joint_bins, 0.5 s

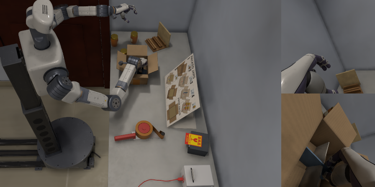R joints 45 7 -50 74 30 -59 -16, 645 32 65, 25 -15 -96, 54 84 1, 0, tips 16 38 124, 25 52 126, 7 52 125, -10 43 56, -22 42 51. L joints 49 54 -40 115 17 -64 70, 656 280 342, 60 -11 -79, -78 -29 -56, 61, tips 15 -8 125, 23 -84 125, 6 -85 125, -10 -40 66, -22 -39 60. Torso joints 748. Base. Camera 53 -1085 1550, 28 51 -81, 92 -39 7

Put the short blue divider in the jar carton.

135 130 122 118 155 136 97 0 128 128 128 128 128 128 128 128 128 128 128 128 128 128 128 128 128 128 128 128 128 128 163 128 128 128 128 128 128 128 128 128 128 128 128 128 128 128 128 128 128 128
